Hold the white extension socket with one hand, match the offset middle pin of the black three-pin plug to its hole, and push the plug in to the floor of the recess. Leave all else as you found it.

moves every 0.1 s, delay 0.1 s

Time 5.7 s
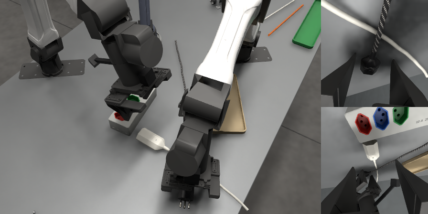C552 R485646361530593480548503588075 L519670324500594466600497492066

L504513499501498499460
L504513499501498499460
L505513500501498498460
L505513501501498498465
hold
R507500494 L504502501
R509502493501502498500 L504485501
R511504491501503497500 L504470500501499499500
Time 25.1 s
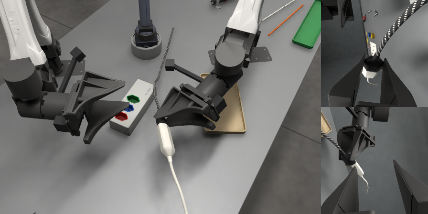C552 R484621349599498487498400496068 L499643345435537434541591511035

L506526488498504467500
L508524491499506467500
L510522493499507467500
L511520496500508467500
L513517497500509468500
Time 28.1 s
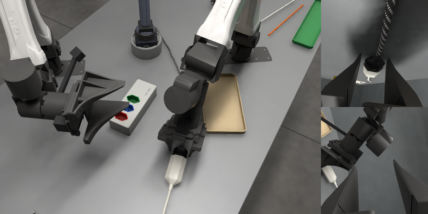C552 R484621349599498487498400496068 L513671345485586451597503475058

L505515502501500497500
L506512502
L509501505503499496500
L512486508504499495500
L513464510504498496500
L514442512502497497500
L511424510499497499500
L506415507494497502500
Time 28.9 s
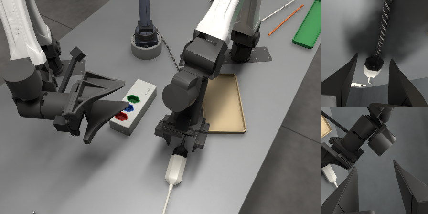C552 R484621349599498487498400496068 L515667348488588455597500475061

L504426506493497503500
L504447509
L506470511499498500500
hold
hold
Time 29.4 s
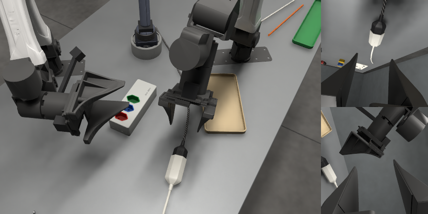C552 R484621349599498487498400496068 L515646348485584448597502476061

L502491504500499500500
hold
hold
hold
hold
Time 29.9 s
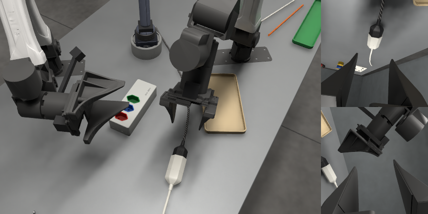C552 R484621349599498487498400496068 L516647350486585450597502477061

hold
hold
hold
hold
hold
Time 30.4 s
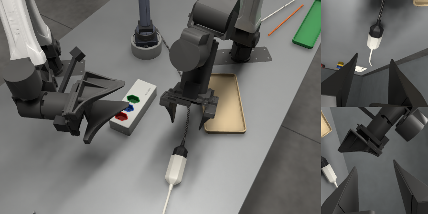C552 R484621349599498487498400496068 L516647350486585450597502477061

done
